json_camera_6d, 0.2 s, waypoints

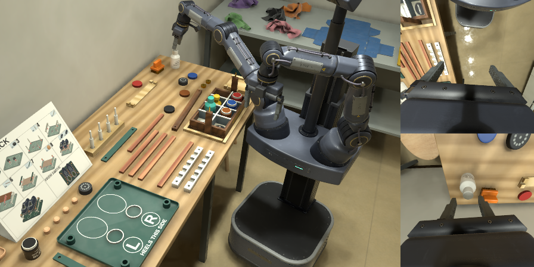R -127 -479 2233, -27 69 67, -35 58 -74, 52. L 218 -84 1479, -5 78 63, 81 40 -43, 110. Base. Camera 1175, 5 -78 -63
{"right": {"position": [-0.127, -0.479, 2.233], "rotation": [0.895, 0.438, -0.085, -0.353, 0.579, -0.735], "gripper": 0.052}, "left": {"position": [0.218, -0.084, 1.479], "rotation": [0.588, -0.487, 0.646, 0.808, 0.400, -0.433], "gripper": 0.110}, "base": [0.000, 0.000, 0.000]}

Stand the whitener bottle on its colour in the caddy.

{"right": {"position": [-0.131, -0.465, 2.241], "rotation": [0.895, 0.439, -0.085, -0.353, 0.579, -0.735], "gripper": 0.052}, "left": {"position": [0.218, -0.084, 1.479], "rotation": [0.588, -0.487, 0.646, 0.808, 0.401, -0.433], "gripper": 0.110}, "base": [0.000, 0.000, 0.000]}
